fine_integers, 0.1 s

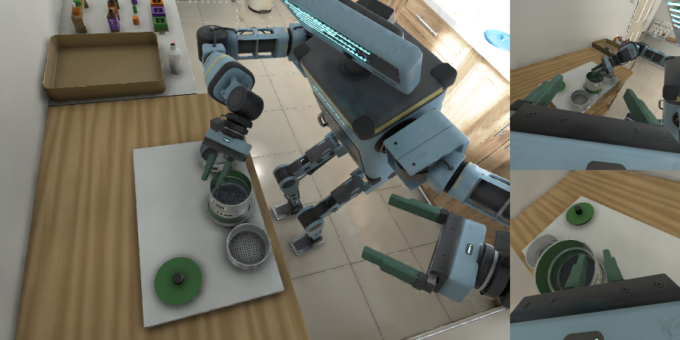R 556 71 124, 60 50 -62, 64 -77 0, 30. L 388 388 365, 47 -82 -32, -88 -48 -5, 110. Camera 700 451 771, -33 -47 -82, -90 42 13
55581,7077,12377,-24353,-8825,-11702,2983,38755,38770,36526,18531,-11484,13752,11000

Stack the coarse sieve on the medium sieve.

55545,7046,12678,-24354,-8818,-11675,2983,38755,38769,36527,18531,-11484,13752,11000
